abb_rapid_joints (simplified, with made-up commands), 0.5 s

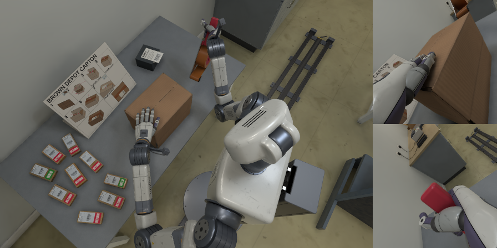R joints 17 17 39 127 -19 -87 114, 434 -618 366, 87 -43 -22, -49 -78 -40, 0, tips 37 38 121, 19 34 76, 5 32 75, -8 27 73, -18 28 74. L joints 33 21 -52 108 48 -52 -9, 474 -89 159, 15 -33 -93, -36 86 -36, 30, tips 55 -104 74, 27 -144 97, 5 -153 102, -18 -145 97, -40 -122 85. Torso joints 755. Base. Camera 174 244 1227, 13 -37 -92, -92 -40 3
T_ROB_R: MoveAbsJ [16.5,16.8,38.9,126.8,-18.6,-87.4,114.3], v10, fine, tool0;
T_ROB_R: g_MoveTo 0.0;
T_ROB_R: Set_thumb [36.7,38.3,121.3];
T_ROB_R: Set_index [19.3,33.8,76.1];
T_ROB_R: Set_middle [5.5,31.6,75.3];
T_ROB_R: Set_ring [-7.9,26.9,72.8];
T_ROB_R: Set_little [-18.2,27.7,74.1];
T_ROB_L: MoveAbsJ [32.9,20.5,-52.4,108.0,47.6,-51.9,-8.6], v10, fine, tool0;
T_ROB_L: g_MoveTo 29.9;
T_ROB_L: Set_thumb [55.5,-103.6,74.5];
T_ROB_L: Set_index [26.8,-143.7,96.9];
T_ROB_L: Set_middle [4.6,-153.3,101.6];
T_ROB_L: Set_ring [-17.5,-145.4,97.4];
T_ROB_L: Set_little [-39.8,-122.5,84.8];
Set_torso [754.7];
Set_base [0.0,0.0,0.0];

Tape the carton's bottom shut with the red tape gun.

T_ROB_R: MoveAbsJ [25.2,16.3,31.6,123.0,-32.4,-95.2,121.5], v80, fine, tool0;
T_ROB_R: Set_thumb [36.7,41.4,120.7];
T_ROB_R: Set_index [19.4,34.1,72.9];
T_ROB_R: Set_middle [5.5,32.8,71.5];
T_ROB_R: Set_ring [-8.6,27.5,69.6];
T_ROB_R: Set_little [-15.7,27.4,71.1];
T_ROB_L: MoveAbsJ [33.6,20.0,-53.2,106.7,47.4,-54.2,-8.1], v20, fine, tool0;
T_ROB_L: g_MoveTo 15.1;
T_ROB_L: Set_index [26.3,-140.4,99.6];
T_ROB_L: Set_middle [5.5,-137.3,116.7];
T_ROB_L: Set_ring [-17.5,-143.5,98.6];
T_ROB_L: Set_little [-39.9,-122.5,84.8];
Set_base [0.0,-0.1,0.0];
